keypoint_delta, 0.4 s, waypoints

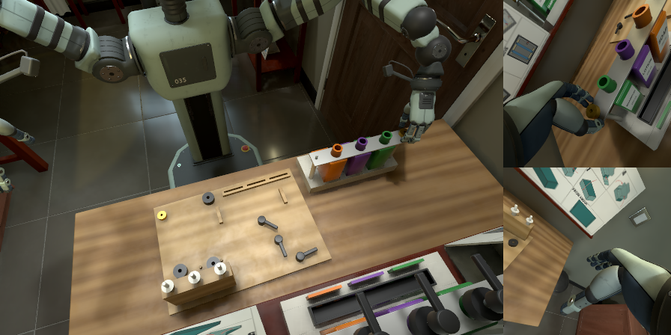R -419 397 272, 1 100 -1, -1 0 -100, 81, tips 13 -10 103, 18 89 104, 3 90 105, -11 90 102. L 388 604 488, 0 100 1, 5 -1 100, 35, tips 13 -16 104, 20 -63 105, 5 -63 105, -8 -34 55. Base. Camera 1536, -3 84 54, 100 3 0

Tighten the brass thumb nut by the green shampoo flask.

R500501499500499500500499500 L501500498461501475537501524t499495500i500504500m500504500r500500499 B500500500
